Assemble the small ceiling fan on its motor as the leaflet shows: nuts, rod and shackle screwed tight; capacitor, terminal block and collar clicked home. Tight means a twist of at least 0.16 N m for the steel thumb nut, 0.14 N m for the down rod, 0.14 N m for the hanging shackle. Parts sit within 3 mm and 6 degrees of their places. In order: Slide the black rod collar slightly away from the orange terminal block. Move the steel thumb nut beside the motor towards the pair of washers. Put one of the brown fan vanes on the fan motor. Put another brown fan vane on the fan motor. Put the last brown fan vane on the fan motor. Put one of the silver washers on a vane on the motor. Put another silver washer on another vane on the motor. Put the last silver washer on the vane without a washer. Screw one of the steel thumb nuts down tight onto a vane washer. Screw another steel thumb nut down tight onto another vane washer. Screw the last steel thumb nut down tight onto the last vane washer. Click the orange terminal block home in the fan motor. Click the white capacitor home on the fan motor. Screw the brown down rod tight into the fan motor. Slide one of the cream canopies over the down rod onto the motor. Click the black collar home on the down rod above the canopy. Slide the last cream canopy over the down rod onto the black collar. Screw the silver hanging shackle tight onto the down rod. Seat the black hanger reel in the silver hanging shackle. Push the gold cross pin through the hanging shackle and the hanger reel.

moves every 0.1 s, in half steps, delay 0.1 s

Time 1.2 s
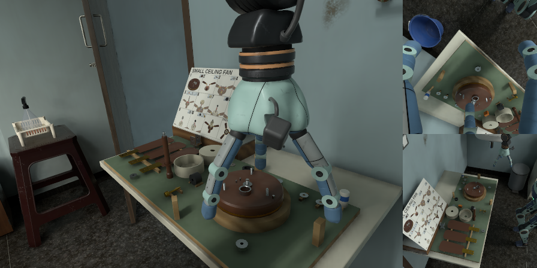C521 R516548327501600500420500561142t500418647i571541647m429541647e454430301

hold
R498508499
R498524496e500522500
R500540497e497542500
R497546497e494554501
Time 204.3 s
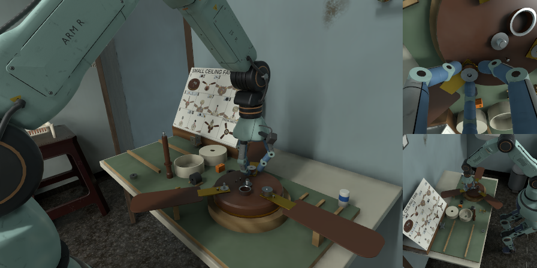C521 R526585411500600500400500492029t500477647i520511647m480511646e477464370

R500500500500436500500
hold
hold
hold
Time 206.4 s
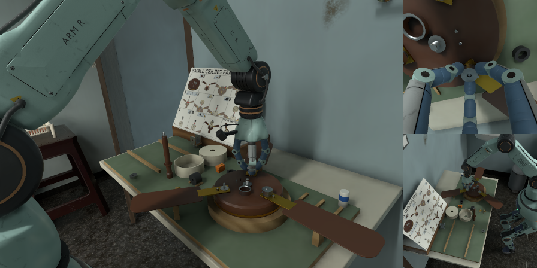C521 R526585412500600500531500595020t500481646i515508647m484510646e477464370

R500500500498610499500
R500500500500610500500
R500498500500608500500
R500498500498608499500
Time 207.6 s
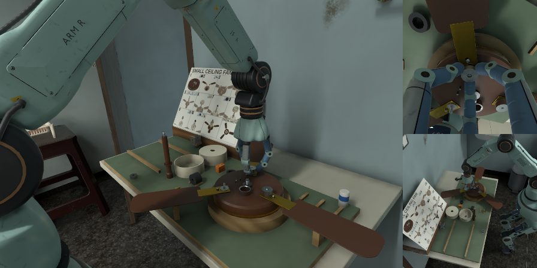C521 R526585411500600500536500407020t500482646i515509646m484509646e477464370

R499498502498610499500
R499498502498610499500
R499500502498604499500
R499500502500564500500
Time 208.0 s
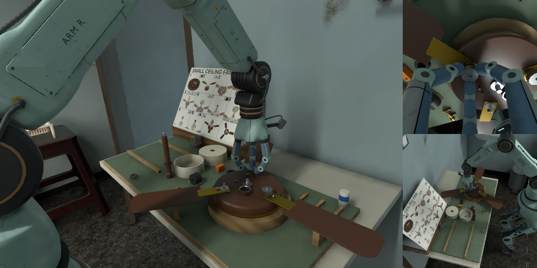C521 R526585411500600500456500410020t500482646i515509646m484509646e477464370

R499498502500522500500
hold
hold
R499498502500488500500t500507497i493496497m507492496
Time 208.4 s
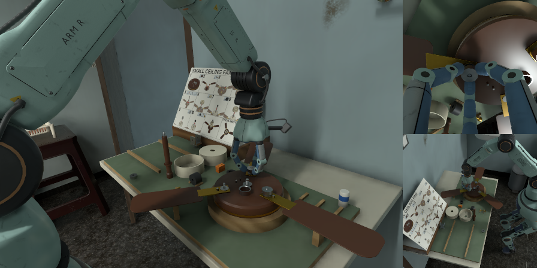C521 R526585411500600500439500421020t500482646i515509646m484509646e477464370

R499498502500472500500t500502499i498499499m502497499
R499498502500438500500t500499500i501500500m499501500
R500498500500406500500t500497500i503501500m498502500
R500500500502392501500t500497500m498502500
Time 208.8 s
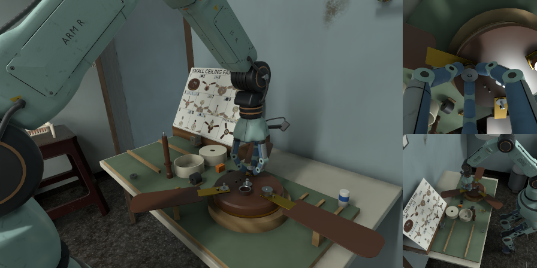C521 R526585411500600500478500402024t500480647i517511647m482510647e477464370

R500500500502390501500
R500500500500390500500t500499500i502501500
R500500500500392500500
R500500500502390501500
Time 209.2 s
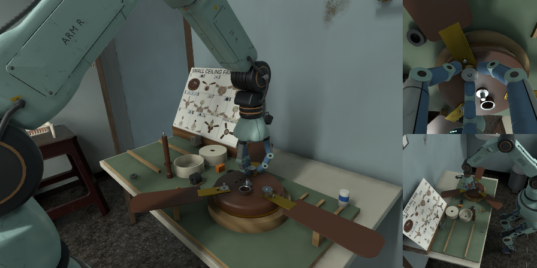C521 R526585412500600500548500412027t500478647i518511647m481511647e477464370

R500500500502392501500
R500500500500392500500
R500500500500390500500t500499500
R500500500499390502500
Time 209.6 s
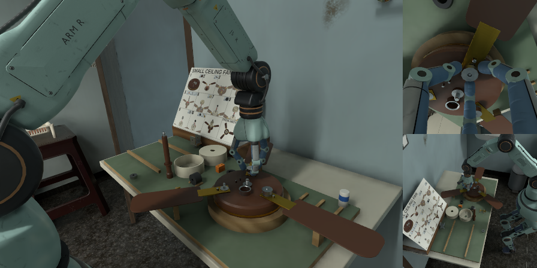C521 R526585412500600500597500475028t500478646i519511647m481511647e477464370

R500500500499392502500
R500500500502390501500
R500500500502390501500
R500500500500390500500
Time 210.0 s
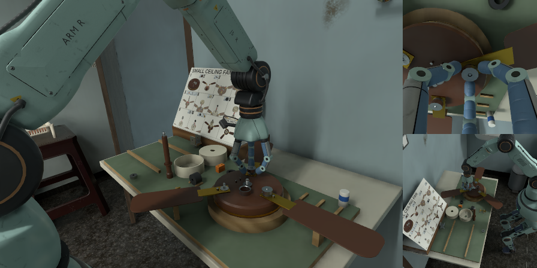C521 R526585411500600500585500553029t500477647i519511647m481511647e477464370

R500500500500390500500
R500500500502392501500
R500500500502392501500
R500500500500392500500
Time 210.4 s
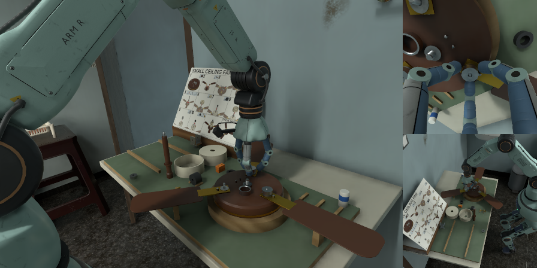C521 R526585411500600500519500598029t500477647i519511647m481511647e477464370

R500500500500390500500
R500500500500390500500
R500500500500392500500
R500500500500392500500
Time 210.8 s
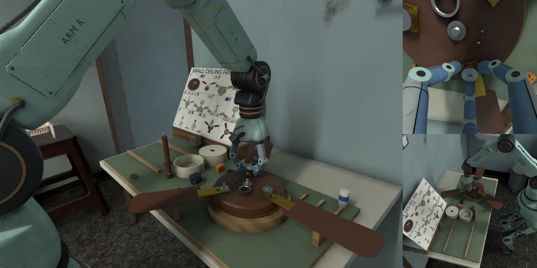C521 R526585411500600500441500581029t500477647i519511647m481511647e477464370

R500500500500390500500
R500500500500390500500
R500500500502390501500
R500500500502392501500
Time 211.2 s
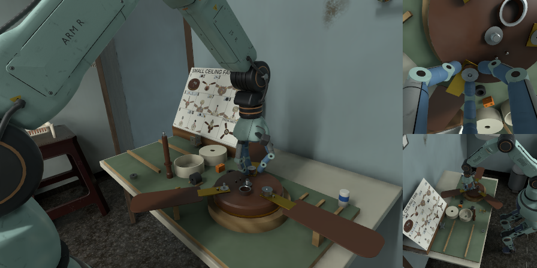C521 R526585411501600500401501512029t500477647i519511647m481511647e477464370

R500500500500398500500
R500500500500436500500
hold
hold
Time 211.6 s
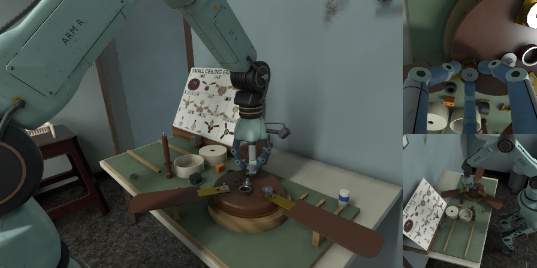C521 R526585411500600500411500455029t500477647i519511647m481511647e477464370

R500500500500500500500
hold
Rt500505500i495497500m505497500
R500500500500502500500
R498500499500506500500t500505500
R498500499500510500500t500501500i498499499m502499499
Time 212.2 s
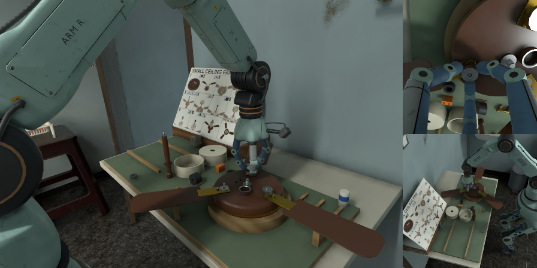C521 R526585411500600500410500456023t500480647i517510647m483510647e477464370

R500500500500518500500t500504498i495497497m506497497
R500500500500552500500t500508496i490495495m510494495
R500500500498590499500t500509496i488494494m512493494
R500500500498608499500m511492494
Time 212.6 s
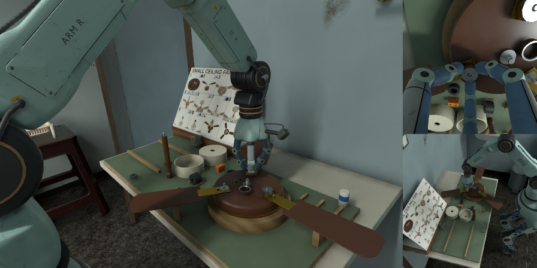C521 R526585411500600500401500484020t500481646i516508646m485510647e477464370

R500500500500608500500i489496495
R500500500500610500500
R500500500500610500500m510491494
R500498500498610499500
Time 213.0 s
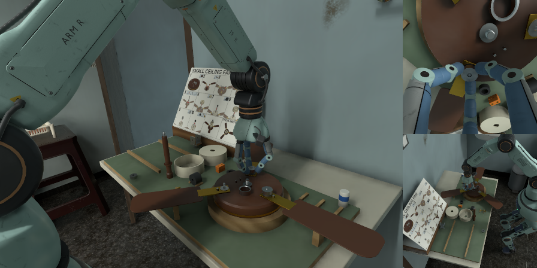C521 R526585412500600500421500561020t500481646i516508646m486511646e477464370

R500500500498610499500t500507497i490498496m506490496
R500500500500610500500t500508496i489497495m508491495
R500500500500610500500m508490495
R500500500500610500500i489496495
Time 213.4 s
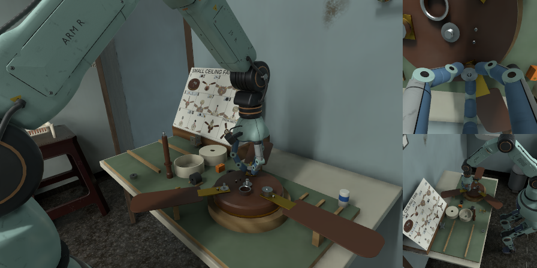C521 R526585412500600500501500600020t500481646i515509646m484509646e477464370

R500498500500608500500
R500498497500608500500
R500498497498610499500
R498498499498610499500
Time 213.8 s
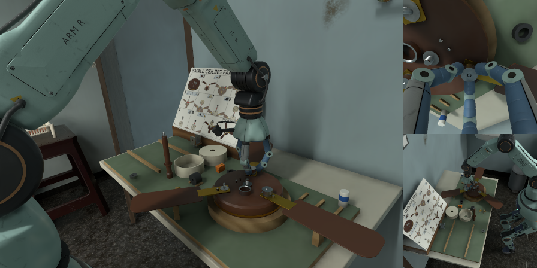C521 R526585412500600500574500567020t500481646i515509646m484509647e477464370

R498498499500610500500
R498498499500610500500
R498500499500610500500
R498500499500610500500
